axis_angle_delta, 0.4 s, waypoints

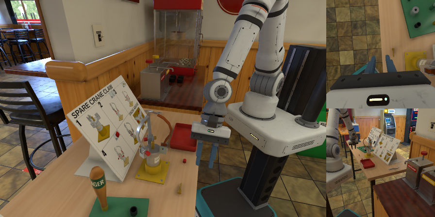R 495 224 1025, 24 30 -92, 85 -52 5, 29. Base. Camera 751 558 1423, -29 -84 -46, -95 32 1

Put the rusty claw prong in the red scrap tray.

position: -1.2 -3.4 5.1; rotation: 0.75 -0.66 0.09 14.5
base: 0.0 0.0 0.0
